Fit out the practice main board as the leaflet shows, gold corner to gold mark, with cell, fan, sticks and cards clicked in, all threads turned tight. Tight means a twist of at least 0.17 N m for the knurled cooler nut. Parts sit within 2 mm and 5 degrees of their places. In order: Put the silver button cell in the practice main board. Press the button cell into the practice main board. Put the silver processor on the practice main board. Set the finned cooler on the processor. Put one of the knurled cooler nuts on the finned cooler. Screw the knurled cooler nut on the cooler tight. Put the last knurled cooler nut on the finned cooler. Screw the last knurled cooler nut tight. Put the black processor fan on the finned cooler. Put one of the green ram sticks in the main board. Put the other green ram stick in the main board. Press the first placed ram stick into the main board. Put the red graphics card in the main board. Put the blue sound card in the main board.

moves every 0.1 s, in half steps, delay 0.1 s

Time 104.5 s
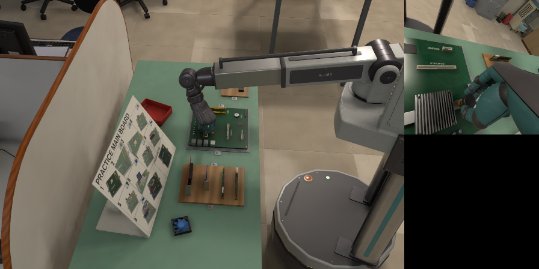C545 R500788544493599511557513419017t515529622i524561622m506563623r492529570l484530560e508732557

R497500499501620502500m500485494r500499496l500500498
R498500501499620503500t503527489r500500496l500501499
R499500503499618503500t504527489m499486494l500501499
R499500503499618503500
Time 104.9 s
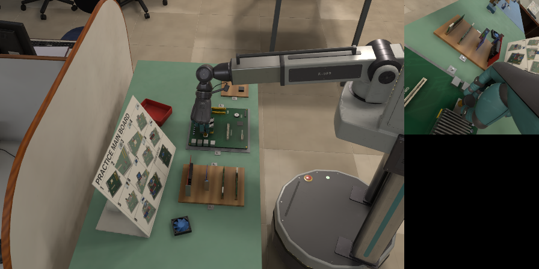C545 R500788543503599512474513404016t514529622i524560622m507562623r492528566l483530557e524732563

R497500504501622502500
R498500505501622502500r500501498
R500500504501618502500
R500500504503618501500
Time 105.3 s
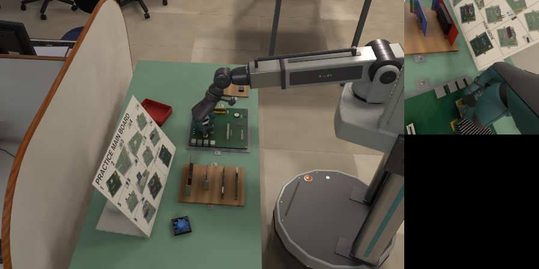C545 R499788544511599504409512461016t515530622i524560622m506563623r492529565l483531557e541731557

R501500506503618501500
R503500505503620501500
R503500505503618501500
R503500505503618501500
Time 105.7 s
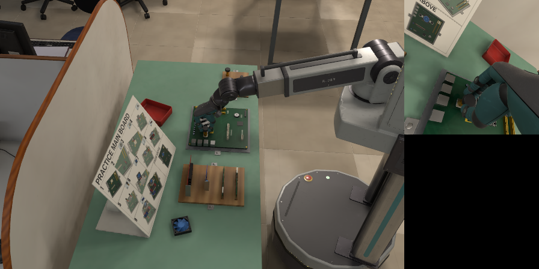C545 R499788544510599493411512545016t515531622i525561623m506563623r492529564l483531557e545731543

R503500505502620499500
R503500505502620499500
R502500504503620496500
R504500503501620497500
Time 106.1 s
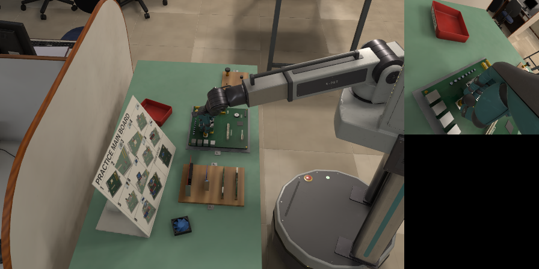C545 R499788544501599488479512597016t517530622i525561623m506562623r492529564l483531557e535732530

R504500503499620498500
R503500501499618498500
R503500501499618498500
R503500501499606498500
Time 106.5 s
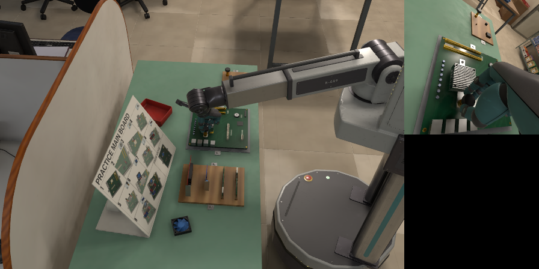C545 R499788544491599491562513578016t517530622i525561623m506562623r492529564l483531557e517732529

R501500502499584498500
R501500502499558498500
R501500502500526500500
Rt500522491i497487496m500488494r499500498l501500500
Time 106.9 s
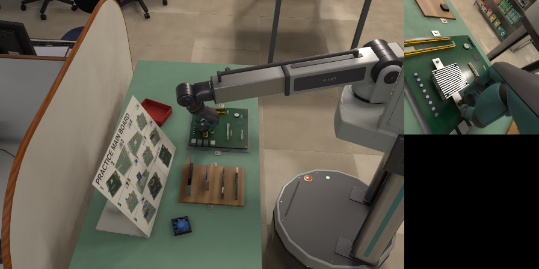C545 R500788544488599496593512534016t517530622i525561623m506562623r492529564l483531557e506732536

Rt500520493i497489497m500489495
Rt500518493i497490497
Rt500510497i499495499m499495498r500500499
R499500503500498500500t500501500i501500500m499500500r500500501l500500501
Rt501500500i501500500m500501500
Rt500500499i500501500
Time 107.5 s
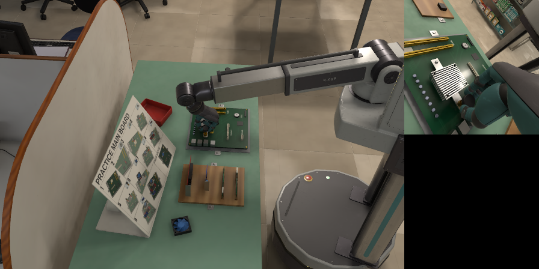C545 R500788544488599496593513534018t516529622i524562623m506562623r492529564l483531556e506732536

R499500503500486500500t500500499m501501500
R499500503500464500500t500499500i500501500m500501500r500500499
R499500503500438500500t500496500i500505500m500505500r500501500
R497500504500412500500t499496500i500506500m500506500r500500504l500501504
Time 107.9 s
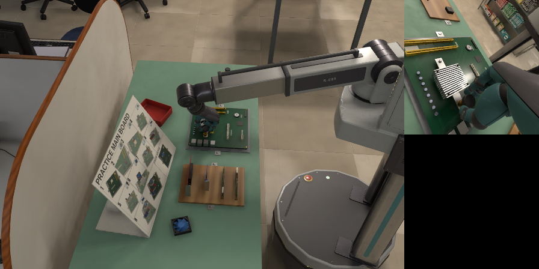C545 R500788544488599495588513545021t517527622i524563623m506564623r492529565l483531557e507732534

R497498504500394500500t499499500r499501509l500501506
R498498501502390499500t499501500i499503500m500502500l500501510
R498500501502392499500r499502508
R498500501503390501500t499501500m500499500
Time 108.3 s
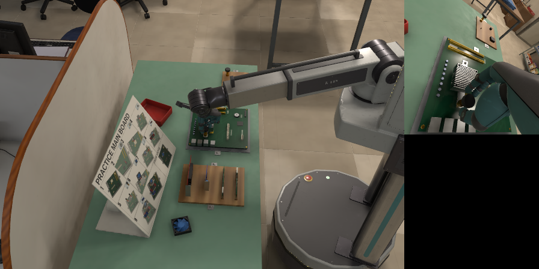C545 R499788544495599489537512592029t516525622i524569623m506570623r492529572l483532563e519732528

R498498501501390502500r500501503
R498498501501388502500l500501502
R498500501501390502500l500501502
R498500501499392503500
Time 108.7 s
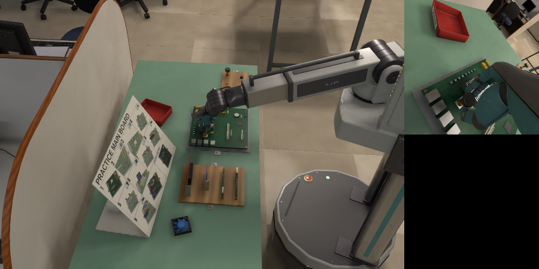C545 R499788544505599490458511590028t515525622i524569623m506569623r491531577l482532568e536732530

R500498500498390501500l500500502
R500498500498390501500
R500500500499388503500
R500500500497390504500l500500501
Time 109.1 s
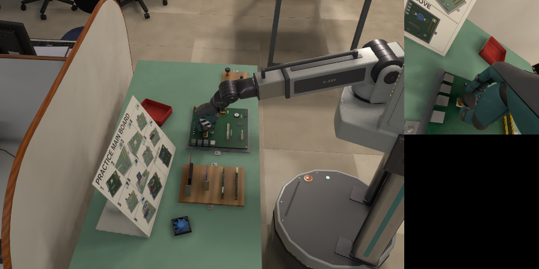C545 R499788544511599498406511532028t515526622i524569623m506569623r491531578l482532569e546732542

R501498502496390502500l500500501
R499498503497392499500
R498498501497390499500
R500498500496390500500
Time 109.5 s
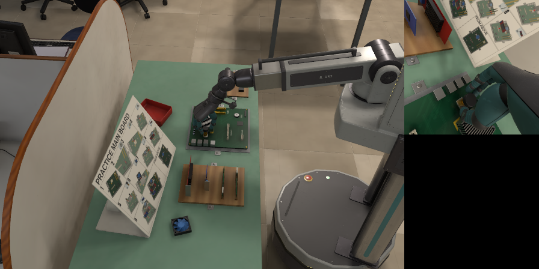C545 R500788544509599507412511454028t515526622i524569623m506569623r491531578l482532570e543732556

R501498502496390500500
R502498504496388500500
R502498504496390497500
R500498504498390496500
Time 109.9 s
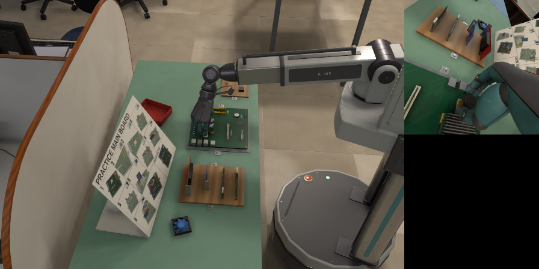C545 R500788544501599511473510404028t515526622i524569623m506569623r491531578l482532570e528732564

R500498504498390496500
R500498504498388496500
R500498504499400498500
R500498504499420498500
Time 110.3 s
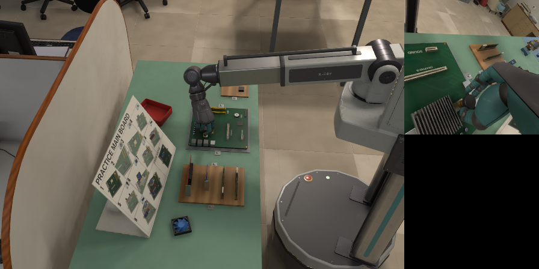C545 R500788544494599508551510415028t515526622i524569623m506569623r491531578l482532570e511733560

R499498503501448497500
R499498503501476497500
hold
hold
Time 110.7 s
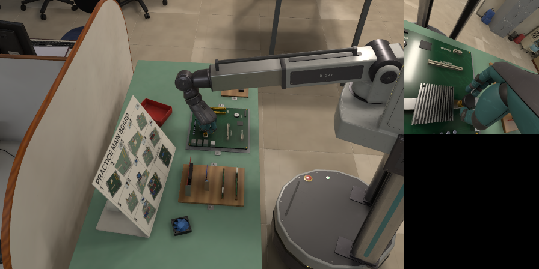C545 R500788544492599505581510443028t515526622i524569623m506569623r491531578l482532570e504733554

R498500501501500497500t500502500i500495500m500498500
R498500501500500496500t500505500i500492499m500495500
Rt500505500i500492499m500495500
R499500503500506500500t500505500i500494499m500495500
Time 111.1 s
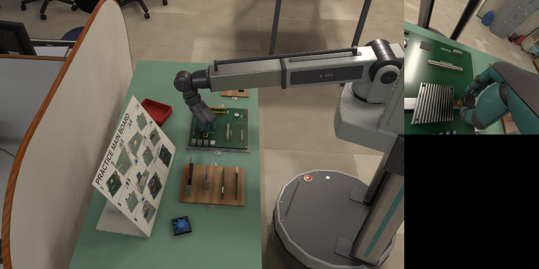C545 R500788544493600506582509443024t515527622i524565623m506567623r491531578l482532570e503733554

R499500503500526500500t500499500i500501500m500495500
R501500502500554500500t500505499i499499500m500497499
R500500500501582502500t502516495i499494499m500492497r500499497l501500498
R498500501501604502500t503525490i498489497m499489494r500499496l501499496
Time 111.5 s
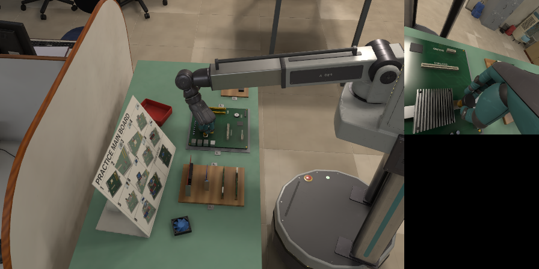C545 R500788544495600507569509428020t515528622i524563623m506564624r491531578l482532570e505733557

R498500501500614500500t504528488i498487496m499486493r500499496l502499496
R498500501501616502500m499487494r500499496l502499496
R497500499501616502500i498486496m499486494r500499496l501500496
R498498501501616502500r500499496l501499496
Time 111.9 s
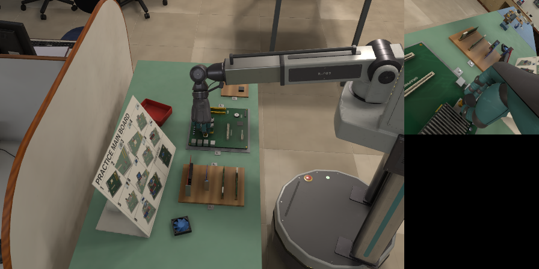C545 R500788544502599510496510401016t514530622i523562622m506563622r492530574l483531565e521733565

R498500501501618502500r500499496l501499496
R497500504502616504500r500499496l501500496
R497500504502618504500
R499500503504616503500r500499496l500500498
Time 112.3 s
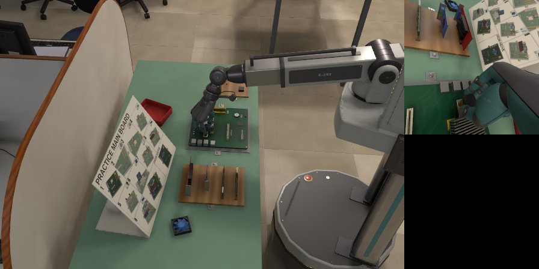C545 R499788544509599506422510438016t514531622i524561623m505563622r492529570l484530560e539732560

R499500503503616501500t504527488r500500496l500500498
R499500503503612501500
R500500504504612503500
R500500504505614502500t505526489r500500497
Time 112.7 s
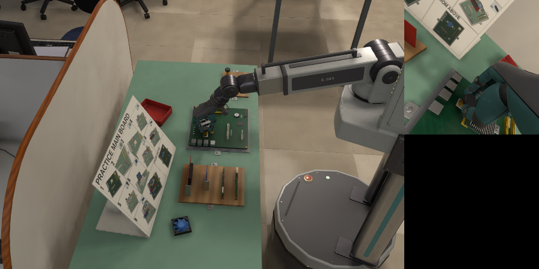C545 R499788544510599498402511517016t514531622i524561623m505563623r492528566l484531557e547732546

R500500504504616500500
R500500504502616499500
R500500504502618499500
R500500504504618498500
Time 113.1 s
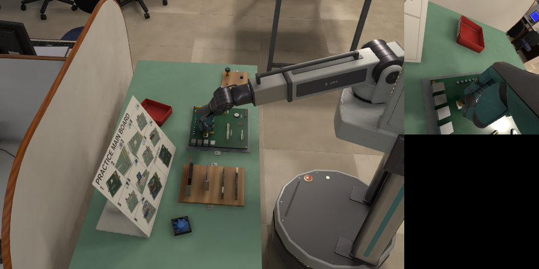C545 R499788544505600492448510585016t514531622i524561623m505563623r492528565l483531556e539732531

R502500504504618498500
R502500504502616499500
R504500503501614497500t511526489m500485493r500501498
R505498502501616497500
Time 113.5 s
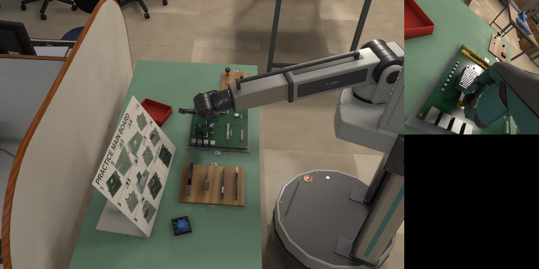C545 R499789544497600492530509595015t509532621i525560622m505564623r492528565l483531556e520733526

R504498500499598498500t515526489m500483493
R503498501499574498500
R501498502499544498500t519525489i496487496
R499498503500518500500t520525489m500486494
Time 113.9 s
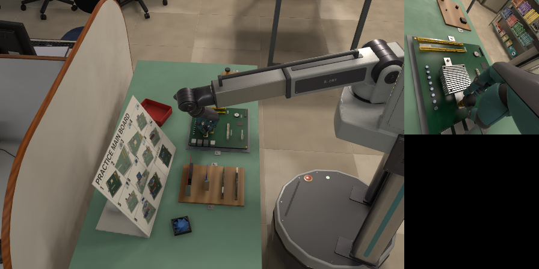C545 R499789544493600496584508553012t505533620i525560622m506562622r492529564l483531556e506734532

Rt521525489i496485495
Rt522525488
Rt516521491i497488496m499489495
Rt507508498i498495499m499496498r500500499
Rt499500500i499500500m499500500r500500501l501500500
Rt500499500i500501500m500501500r499500500l500500499
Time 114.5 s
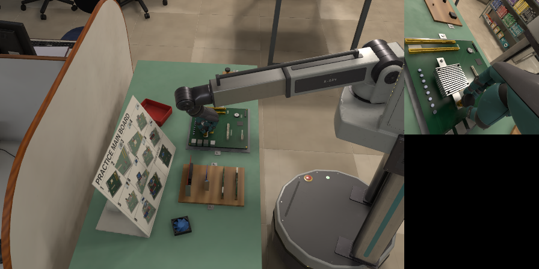C545 R500788544493600497588507547012t506533620i525561622m507562622r492529564l483531556e505734533

Rt501499500r500500499l499500500
Rt502499500i500501500m500501500r500500499l499500500
Rt502498500i500502500m500502499l500500501
Rt505494500i500508500m500506499r500500503l500500502
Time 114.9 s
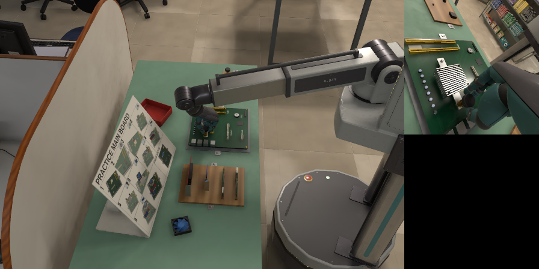C545 R499788544493600497588508546017t504531620i525563623m507564623r492529564l483531556e505734533

Rt509490501i500514500m500511500r499501507l500500508
Rt508491501i499509499m500509500r499501505l500499508
Rt506495501i499504499m500504500r499502508l500501510
Rt503499500i499499499r500502507l500501505
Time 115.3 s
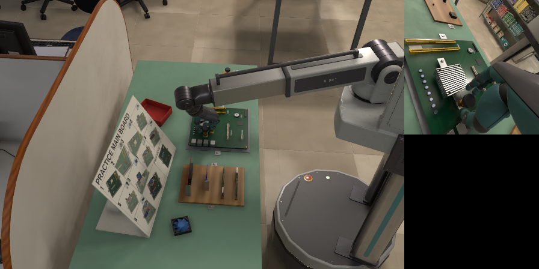C545 R499788544493600497588508546037t513522621i525574624m507574623r492530571l482530563e505733533

Rr500500505l500501504
Rt501501500r500501503l500501502
R499496503l500501504
R499480503
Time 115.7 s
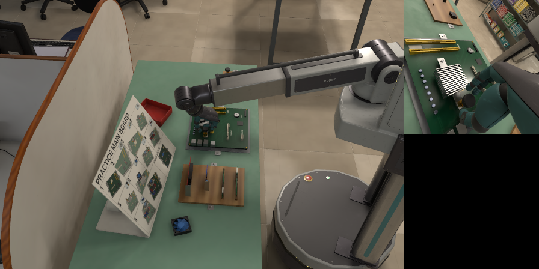C545 R499788544493600497588508546036t515522621i524573623m507574622r491531577l482531568e505733533

R500462504500498500500
R507460526500482500500
R514468556502462499500
R521478582504444498500
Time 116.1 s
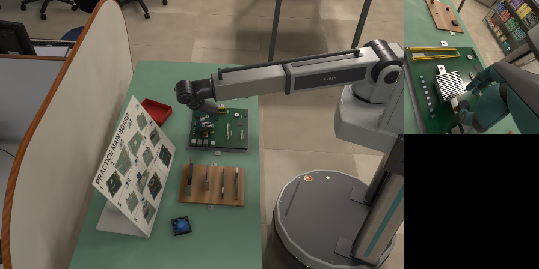C545 R500781548493600496584508554036t515522622i524573623m507574622r491532578l482532570e506728534

R523486592504434498500
R526490599504432498500
R528494603504432498500
R527498606504432498500
